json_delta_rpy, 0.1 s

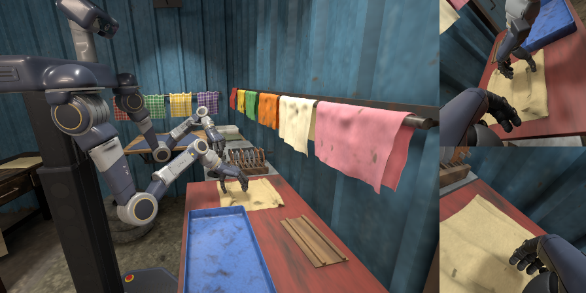R 512 -11 860, 13 0 -99, 99 -1 13, 63, tips 15 8 124, 21 86 125, 4 86 125, -12 86 121, -28 91 109. L 456 204 937, 4 -8 -100, -42 90 -9, 30, tips 15 -24 124, 24 -69 125, 6 -70 125, -10 -40 66, -22 -39 60. Base. Camera 384 -801 1290, 9 95 -29, 99 -11 -5

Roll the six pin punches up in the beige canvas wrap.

{"right": {"position": {"x": 1.0, "y": -0.6, "z": 0.5}}}
